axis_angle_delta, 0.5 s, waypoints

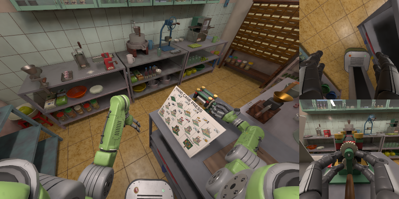R 609 -493 109, 88 47 -9, 48 -88 0, 32, tips 19 -25 146, 18 24 146, -18 21 145, -18 -21 145. L 434 148 84, 0 0 -100, 0 -100 0, 126, tips 18 74 147, 18 -74 147, -18 -74 147, -18 74 147. Base. Camera 113 -1 700, 69 1 -72, 1 -100 0

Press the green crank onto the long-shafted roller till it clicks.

right position: -0.6 -0.4 -0.1; rotation: 0.54 -0.83 0.14 0.5; gripper: 3.6; thumb: -0.1 -0.2 0.1; index: 0.0 0.2 0.0; middle: 0.0 0.6 0.1; ring: 0.0 -0.6 0.1
left position: 0.0 0.0 0.0
base: 0.0 0.0 0.0
